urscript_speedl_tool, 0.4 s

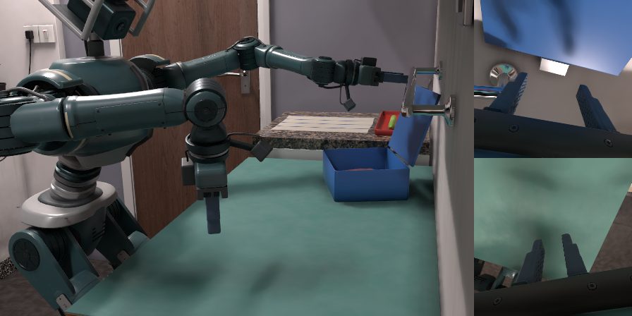R -51 326 839, 0 98 21, 9 21 -97, 26. L 427 170 1415, 99 13 -2, 2 2 100, 70. Base. Camera 469, -1 25 97, 100 4 0

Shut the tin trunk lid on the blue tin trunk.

speedl(in_tool([0.000, 0.000, 0.000, 0.00, 0.00, 0.00]), a=5) # right
rq_move(194) # right
speedl(in_tool([-0.005, 0.000, 0.004, 0.01, -0.04, 0.04]), a=5) # left
rq_move(93) # left
set_base([0.000, 0.000, 0.000])
